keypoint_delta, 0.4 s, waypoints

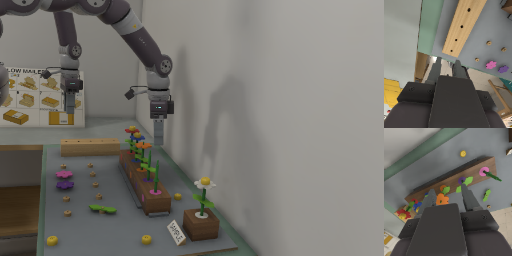R -73 308 1059, 7 100 5, 9 5 -99, 63. L -440 310 1329, 0 100 -1, 51 0 -86, 33. Base. Camera 491, 2 25 97, 100 -10 0

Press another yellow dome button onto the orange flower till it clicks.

R565619437500498504569490526 L500500500 B500500500
